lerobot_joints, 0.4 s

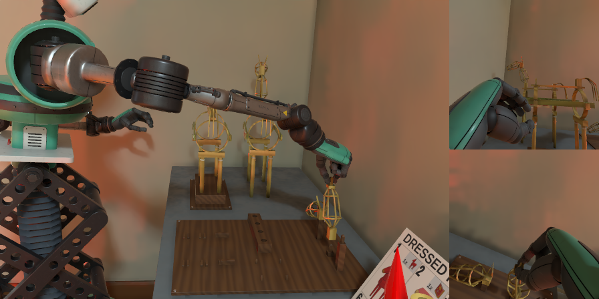R joints 92 58 -101 69 72 -32 50, 681 -411 198, 21 20 -96, 92 -36 13, 0, tips 15 37 124, 16 54 126, 7 45 63, -10 42 57, -21 39 53. L joints -45 15 24 128 144 -40 -78, 337 238 221, 60 -73 -33, -65 -20 -74, 13, tips 15 -33 124, 21 -61 125, 4 -61 125, -12 -62 122, -28 -63 109. Torso joints 254. Base. Camera 42 -1172 524, 39 88 -26, 92 -39 4
{"right_j1.pos": 92.2, "right_j2.pos": 58.4, "right_j3.pos": -100.5, "right_j4.pos": 69.1, "right_j5.pos": 71.9, "right_j6.pos": -32.2, "right_j7.pos": 49.7, "right_grip.pos": 0, "right_thumb_x.pos": 15.0, "right_thumb_y.pos": 36.7, "right_thumb_z.pos": 124.1, "right_index_x.pos": 16.3, "right_index_y.pos": 53.6, "right_index_z.pos": 125.8, "right_middle_x.pos": 6.8, "right_middle_y.pos": 45.0, "right_middle_z.pos": 62.9, "right_ring_x.pos": -9.6, "right_ring_y.pos": 41.8, "right_ring_z.pos": 57.0, "right_little_x.pos": -20.7, "right_little_y.pos": 39.4, "right_little_z.pos": 52.9, "left_j1.pos": -44.7, "left_j2.pos": 15.1, "left_j3.pos": 23.7, "left_j4.pos": 128.4, "left_j5.pos": 143.8, "left_j6.pos": -40.2, "left_j7.pos": -78.3, "left_grip.pos": 14, "left_thumb_x.pos": 15.3, "left_thumb_y.pos": -32.8, "left_thumb_z.pos": 124.2, "left_index_x.pos": 20.9, "left_index_y.pos": -61.0, "left_index_z.pos": 125.4, "left_middle_x.pos": 4.1, "left_middle_y.pos": -61.1, "left_middle_z.pos": 125.1, "left_ring_x.pos": -12.5, "left_ring_y.pos": -61.6, "left_ring_z.pos": 121.8, "left_little_x.pos": -27.7, "left_little_y.pos": -63.4, "left_little_z.pos": 109.3, "t1.pos": 253.6, "forward.pos": 0.0, "left.pos": 0.0, "turn_left.pos": 0.0}

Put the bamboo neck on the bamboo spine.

{"right_j1.pos": 97.7, "right_j2.pos": 59.9, "right_j3.pos": -101.5, "right_j4.pos": 73.4, "right_j5.pos": 71.8, "right_j6.pos": -37.0, "right_j7.pos": 51.2, "right_grip.pos": 0, "right_thumb_x.pos": 16.0, "right_thumb_y.pos": 48.4, "right_thumb_z.pos": 120.6, "right_index_x.pos": 18.2, "right_index_y.pos": 42.0, "right_index_z.pos": 121.7, "right_middle_x.pos": 6.8, "right_middle_y.pos": 45.0, "right_middle_z.pos": 62.8, "right_ring_x.pos": -9.8, "right_ring_y.pos": 42.0, "right_ring_z.pos": 56.6, "right_little_x.pos": -20.6, "right_little_y.pos": 40.0, "right_little_z.pos": 52.4, "left_j1.pos": -44.6, "left_j2.pos": 15.1, "left_j3.pos": 23.7, "left_j4.pos": 128.3, "left_j5.pos": 143.8, "left_j6.pos": -40.3, "left_j7.pos": -78.4, "left_grip.pos": 14, "left_thumb_x.pos": 15.4, "left_thumb_y.pos": -32.5, "left_thumb_z.pos": 124.3, "left_index_x.pos": 20.9, "left_index_y.pos": -61.0, "left_index_z.pos": 125.4, "left_middle_x.pos": 4.1, "left_middle_y.pos": -60.9, "left_middle_z.pos": 124.4, "left_ring_x.pos": -12.5, "left_ring_y.pos": -60.9, "left_ring_z.pos": 121.8, "left_little_x.pos": -27.7, "left_little_y.pos": -63.4, "left_little_z.pos": 109.3, "t1.pos": 254.0, "forward.pos": 0.0, "left.pos": 0.0, "turn_left.pos": 0.0}
